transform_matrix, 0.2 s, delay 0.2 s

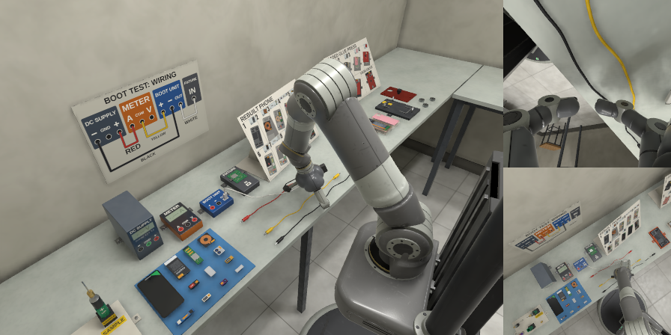R 342 -240 854, -32 -22 -92, 69 -72 -6, 20, tips 0 -22 158, 30 125 157, 0 21 160, -30 125 157. Base. Camera 84 592 1721, 43 -64 -63, -85 -52 -6
matrix: 0.649 0.692 -0.316 0.342 0.658 -0.719 -0.222 -0.240 -0.381 -0.064 -0.922 0.854; gripper: 0.020; thumb: 0.000 -0.022 0.158; index: 0.030 0.125 0.157; middle: 0.000 0.021 0.160; ring: -0.030 0.125 0.157
base: 0.000 0.000 0.000

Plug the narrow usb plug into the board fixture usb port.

matrix: 0.648 0.690 -0.321 0.341 0.659 -0.720 -0.218 -0.238 -0.382 -0.070 -0.922 0.845; thumb: 0.000 -0.023 0.158; index: 0.030 0.124 0.157
